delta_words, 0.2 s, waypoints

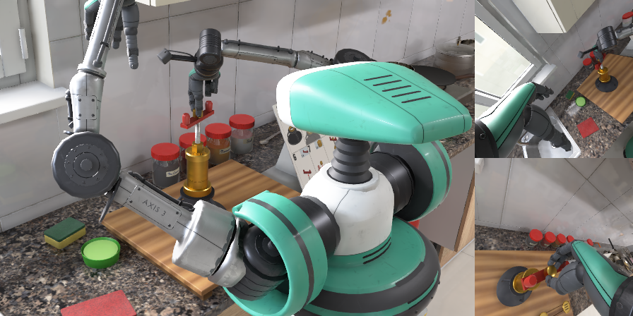R -79 600 1390, 0 100 0, -17 0 98, 18, tips 14 29 124, 24 62 125, 6 63 125, -10 43 56, -22 42 51. L -193 339 1029, 1 100 1, 48 0 -88, 96, tips 15 12 123, 21 -106 124, 4 -106 125, -13 -107 122, -28 -104 102. Base. Camera 972, 2 47 88, 100 -4 0

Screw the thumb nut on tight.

R left 1 up 1 ccw 7 open 1t500499500i500501500m500501500r500500500l501500501 L left 1 down 1 tipaway 0 B500500500
